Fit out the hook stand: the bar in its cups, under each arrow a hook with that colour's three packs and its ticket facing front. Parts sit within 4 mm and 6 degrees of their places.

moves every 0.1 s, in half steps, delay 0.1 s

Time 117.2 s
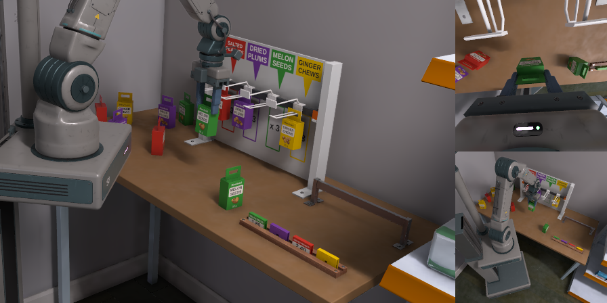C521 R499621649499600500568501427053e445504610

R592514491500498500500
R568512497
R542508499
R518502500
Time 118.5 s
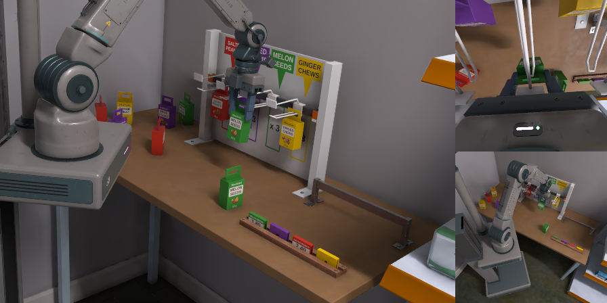C521 R521624650495600494569499428053e462515617

R518508516
R518506518
R522504522
R530502528504500498500
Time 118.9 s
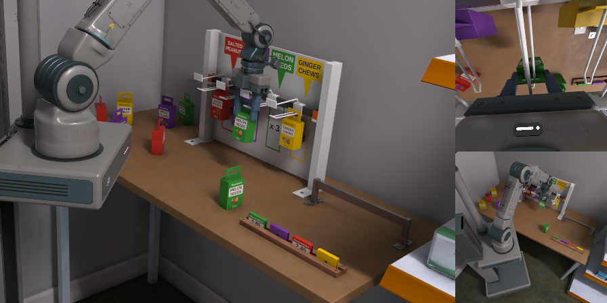C521 R525625654494600493569499428053e465519620

R536504534506500494500
R545502541510500490500
R549502547512500488500
R545502541510500490500
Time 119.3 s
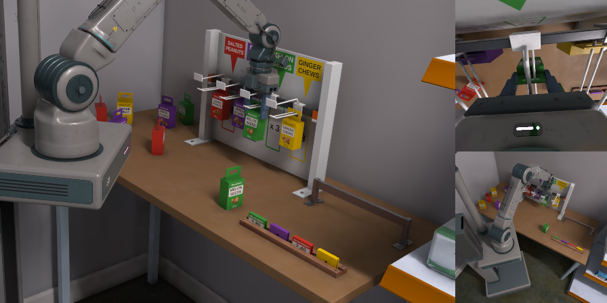C521 R533626662499600499569500428053e468523622

R536504534508500492500
R524504524
R514504514
R506504506
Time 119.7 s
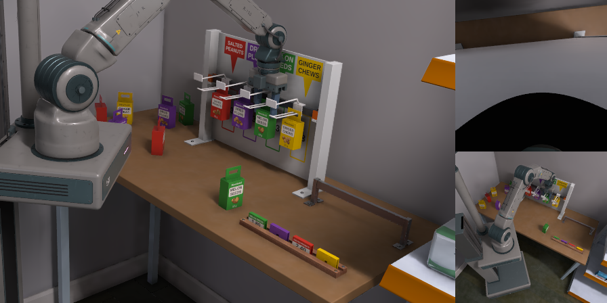C521 R540626668504600503569500428053e471527624

hold
hold
R500500500500500500519
hold
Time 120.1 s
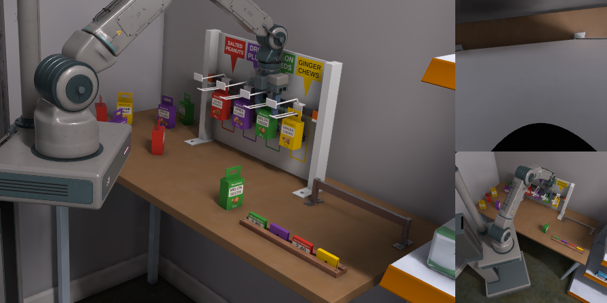C521 R540627669504600503569500428056e472528625

hold
hold
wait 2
R496486496
R490474490
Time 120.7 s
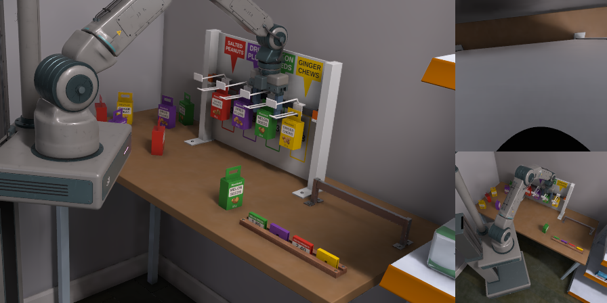C521 R540627669504600503569500428072e472528625

R472474472
R453482455
R435488439
R425492429e444440461
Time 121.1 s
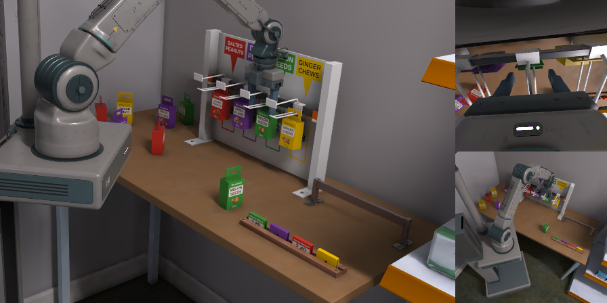C521 R535622663504600503569500428072e467521621

R423494425500498500500
R429496429500496500500
R449502441498488500500
R473506454498480502500
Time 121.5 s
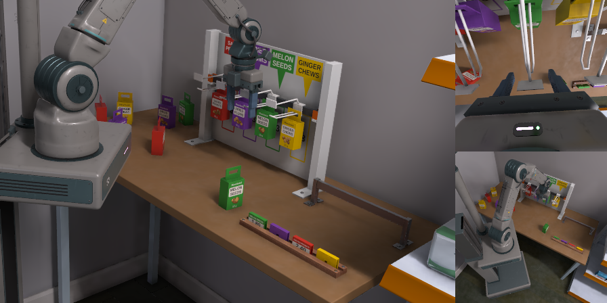C521 R519621648505600504570499429072e456509611

R492510462498472502500
R500512462498464500500
R500512464498462500500
R500512464498462502500
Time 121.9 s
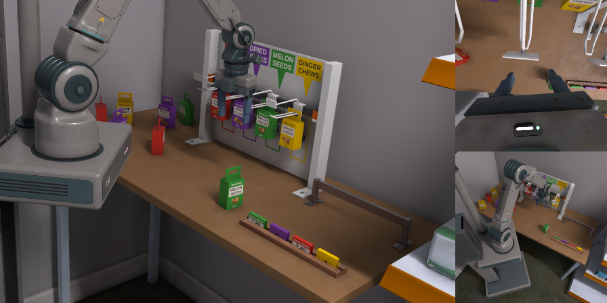C521 R515623639504600503583499445072e455507606

R502514464498462502500
R504514464498462500500
R502514464498462500500
R500512464498462500500
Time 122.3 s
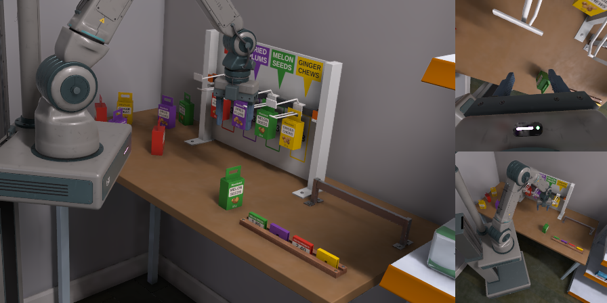C521 R516626631502600503596499470072e458507601

R502512464498462500500
R502512464498462500500
R502514464500462500500
R502514464500462500500
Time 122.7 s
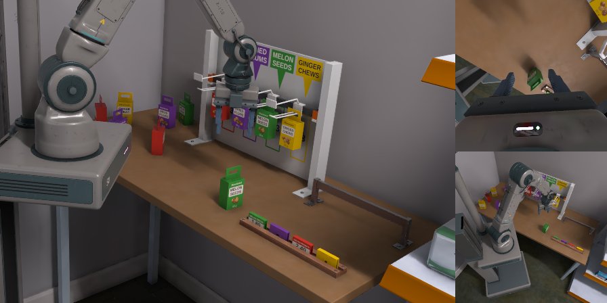C521 R516629624501600502600499499072e460507597

R502514464498462500500
R500512464498462500500
R500512464498464500500
R502512464498464500500e508502486
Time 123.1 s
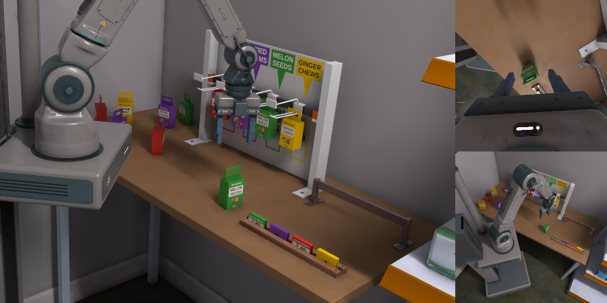C521 R516632615501600501595499530072e463507591

R502514464498462500500e510504486
R502514466498462500500e512504482
R502516468498468500500e514506482
R500520476500476500500e516508488
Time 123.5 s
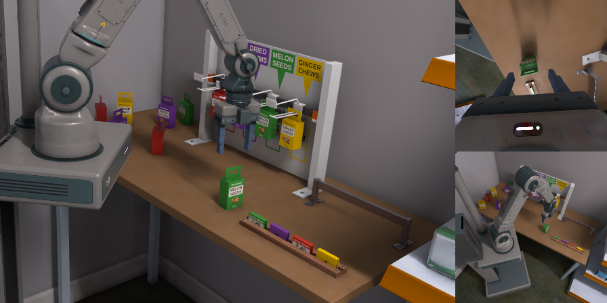C521 R516635608501600500585500553072e465508588

R500528486500484500500
R500530494
R500520498
R500506500
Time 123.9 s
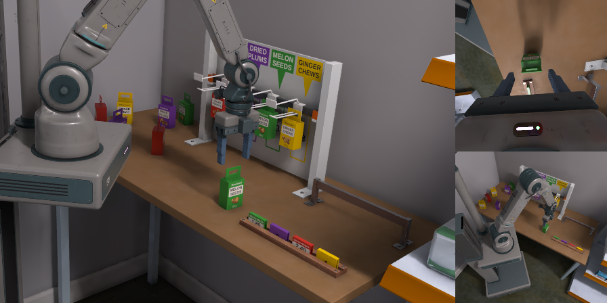C521 R516641605500600500578500563072e470510587

R500498500500500500500
hold
hold
R502514500
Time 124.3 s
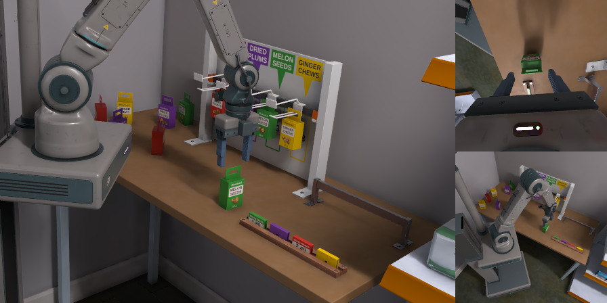C521 R517641605500600500578500563072e470510587

R502530500
R502548500500498500500
R502558500
R500552500
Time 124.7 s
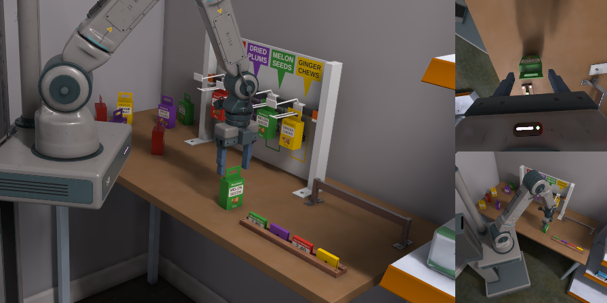C521 R517649605500600500577500564072e474513588

R500536500
R498516500
hold
R500500500
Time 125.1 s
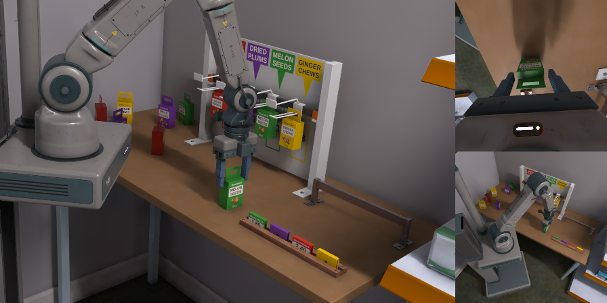C521 R517655605500600500577500564072e480518590

R500500500500500500480
hold
hold
hold
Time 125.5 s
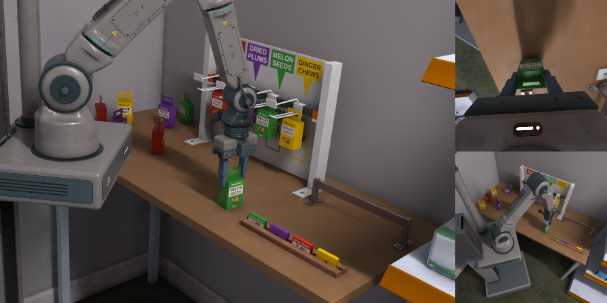C521 R517655605500600500577500564053e480518590

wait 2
R500486500
R500466500
R500436498
R500412498
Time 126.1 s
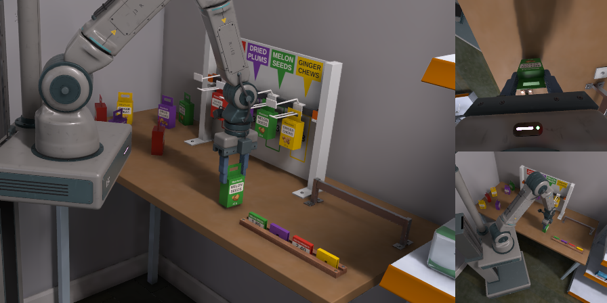C521 R517652605500600500577500564053e478516589

R500396500
R500394502
R500406502500504500500
R500426506500510502500
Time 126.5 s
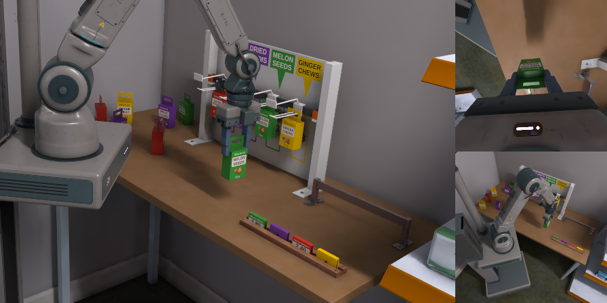C521 R517631605501600500577500564053e463506584

R502456514500520502500
R502482520498528500500
R502496524498534500500
R500500528498536500500
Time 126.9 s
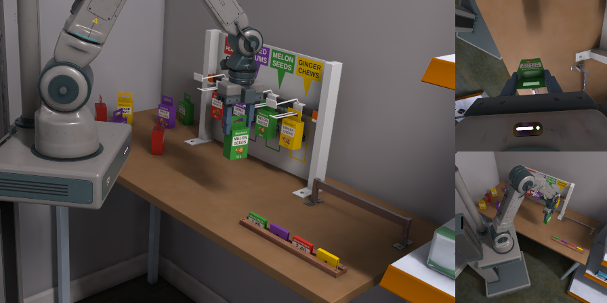C521 R517620607500600499585500553053e456502585

R500502528498538500500
R500502528498538500500e500506528
R500502528498538500500
R500500528498538500500
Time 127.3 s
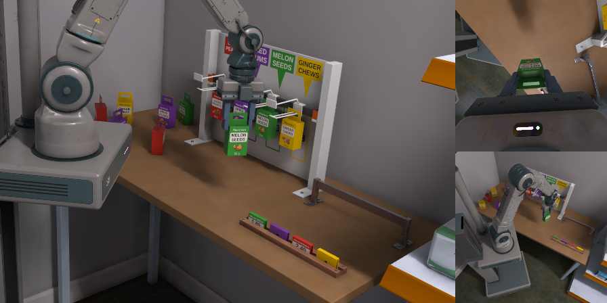C521 R517621614500600498597501524053e457504591

R500500526498538500500
R500502526498538500500
R500502528498538500500
R500502528498538500500
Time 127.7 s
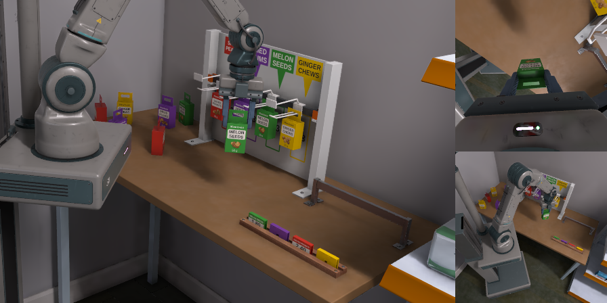C521 R517621619499600496600501499053e457505594

R500500528498538500500
R502500528500538500500
R500500528500538500500
R500502528498538500500
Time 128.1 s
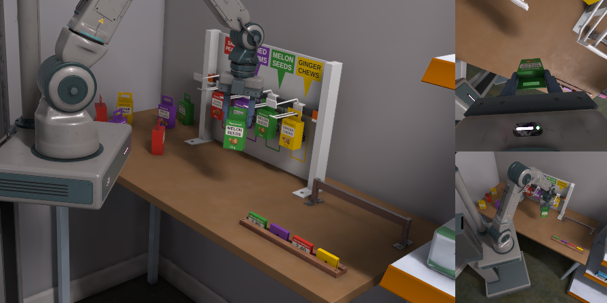C521 R517621625498600496596501471053e458506598

R500502528498538500500
R500502528498538500500
R500500532498536500500
R502504538498534500500
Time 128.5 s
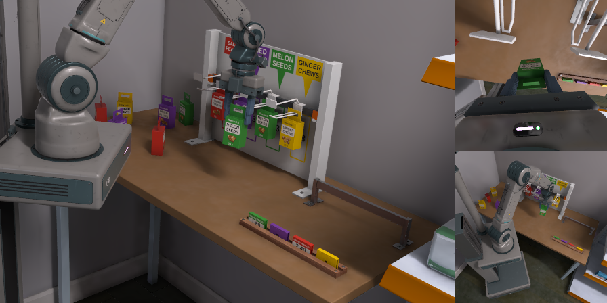C521 R517621632496600495583500445053e459508603

R507510556498526500500
R509514568500518500500
R509514560500510500500
R506510540
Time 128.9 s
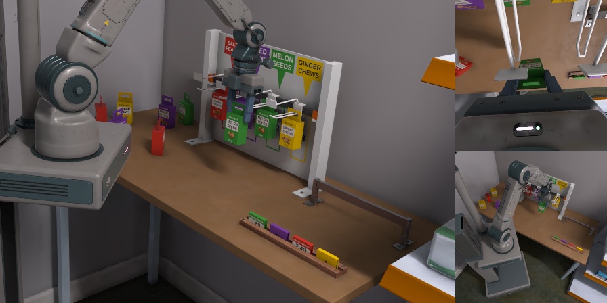C521 R519623643495600495571500429053e461512610

R502504520
hold
hold
hold
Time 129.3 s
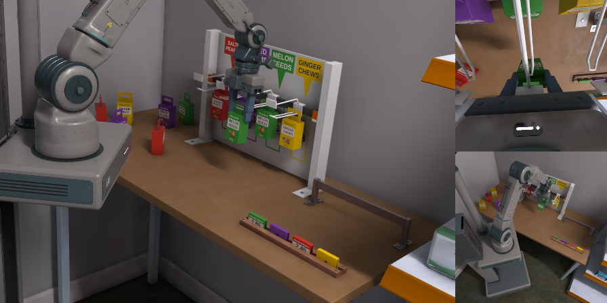C521 R519624649495600495569500428053e463514614

hold
R506500506498500502500
R512500512496500506500
R516502516494500508500
R518502516494500506500
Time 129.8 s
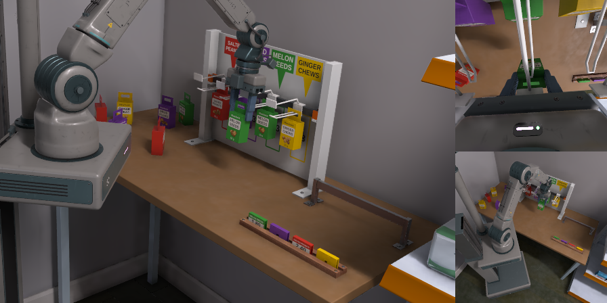C521 R521624650492599493569500428053e465517616

R518504518496500504500
R518506518
R520508520
R522504522502500498500
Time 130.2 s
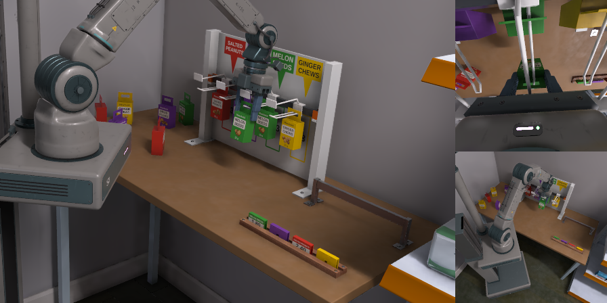C521 R525625654490599491569500428053e469522619

R526502526506500492500
R530500528510500488500
R530500528512500488500
R528502526512500488500
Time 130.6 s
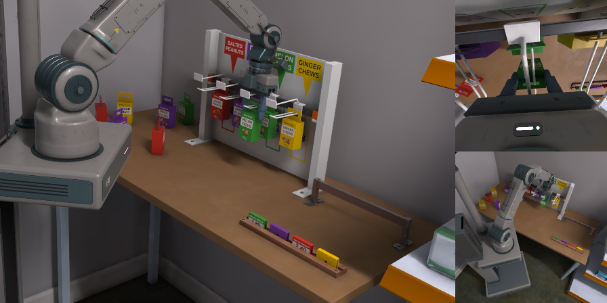C521 R530626659495600494569500428053e470523620

R522504522508500492500
R514504514
R508504506
hold
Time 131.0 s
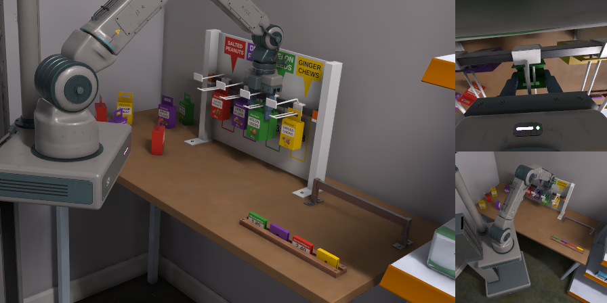C521 R535627664500600500569500428053e472525621

hold
hold
hold
R500500500500500500519
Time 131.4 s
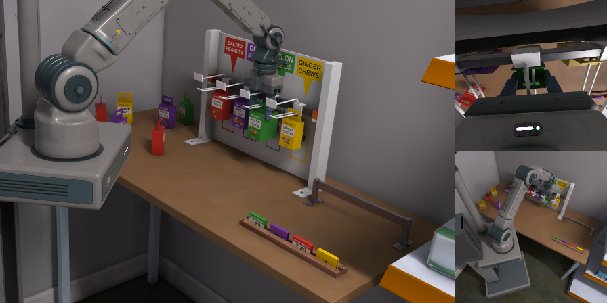C521 R535627664500600500569500428053e472525621

hold
hold
hold
hold
hold
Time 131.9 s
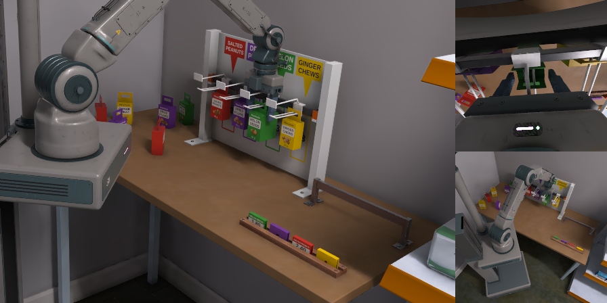C521 R535627664500600500569500428072e472525621

R496486496
R488474490
R470472472
R451482453
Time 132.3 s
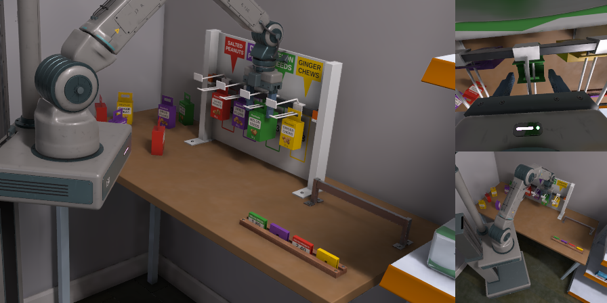C521 R532623661500600500569500428072e469521618

R435488437
R423492431
R415496447500506500500
R414500473500514500500
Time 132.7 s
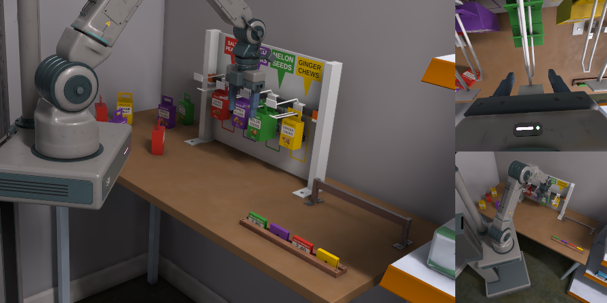C521 R519622649500600500569500428072e461512612

R408504509500522500500e444474503
R402508535500530502500
R399512549498534502500
R403514551498534500500
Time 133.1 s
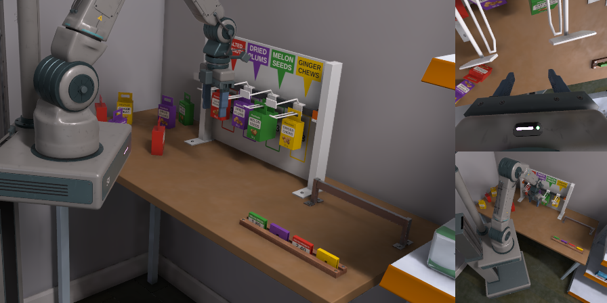C521 R496623654500600500552500414072e447505612

R409516557500534500500
R413520565502534500500
R419524573500534502500
R425526579500532502500
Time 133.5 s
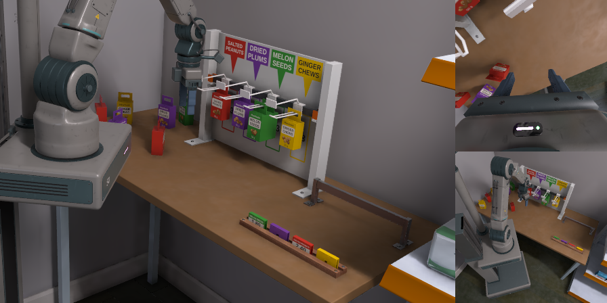C521 R479627666501600500532500405072e440506617

R433530583500532500500
R439532583500532500500
R445534577502530500500
R453536565502524500500
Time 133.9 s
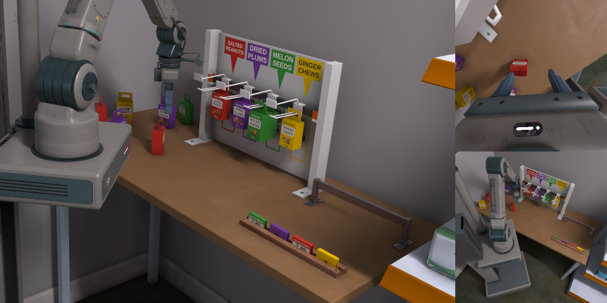C521 R464634685500600500506500400072e433513632

R470536540500514500500
R488532518500506500500
R500520504502502500500
hold
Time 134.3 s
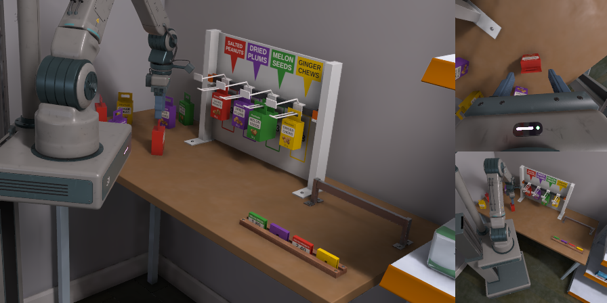C521 R460641691500600499499499400072e431517638

hold
hold
hold
R498512498
R498530498
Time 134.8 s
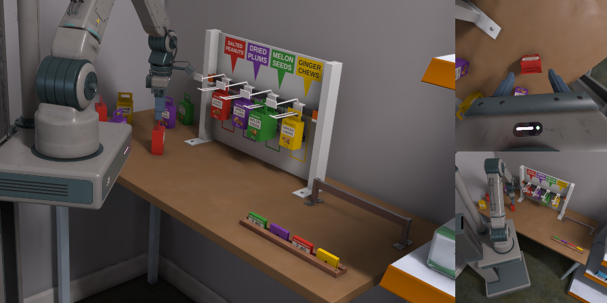C521 R460641691500600500499500400072e432518638

R500550500500498502500
R500560500
R500550500
R498534500
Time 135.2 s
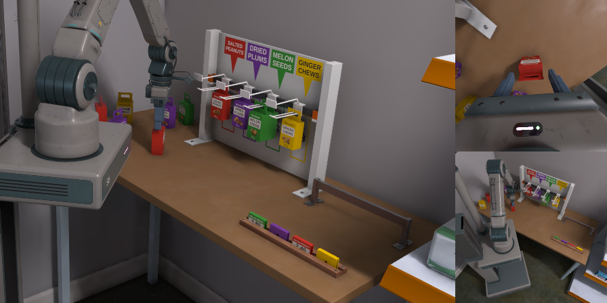C521 R460651691499600500500500400072e434523643

R500516500
hold
hold
R498498498500500500480
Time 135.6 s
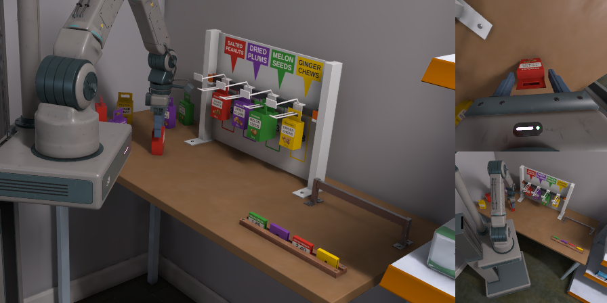C521 R460655691499600500500500400072e435525645

hold
R500500500
hold
hold
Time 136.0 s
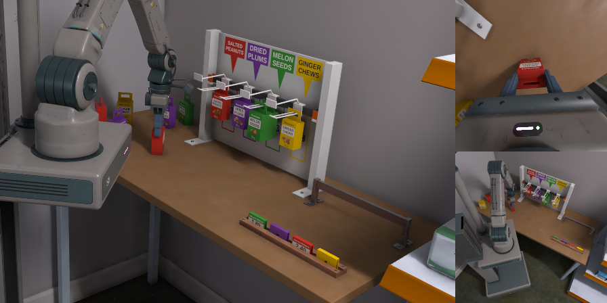C521 R459655691499600500500500400053e435525645

hold
R500486500
R500466500
R500438500
R500414500
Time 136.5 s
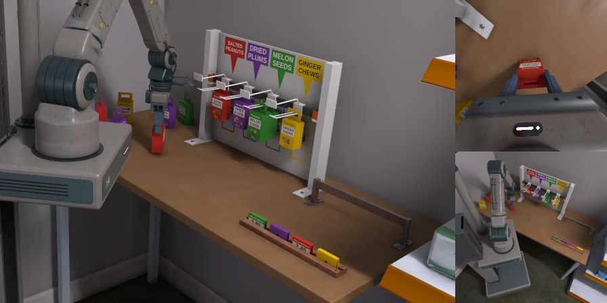C521 R460652691499600500500500400053e435523644

R500398500
R502394498
R504406498498496500500
R506424496498490500500
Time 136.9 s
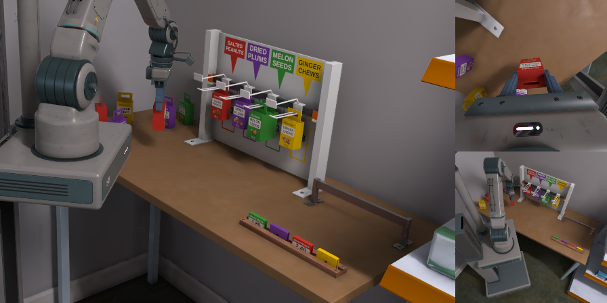C521 R460631691500600500500500400053e431513633

R510454494500482502500
R516480490500474502500e506494488
R522496488498468502500
R522502488498464504500
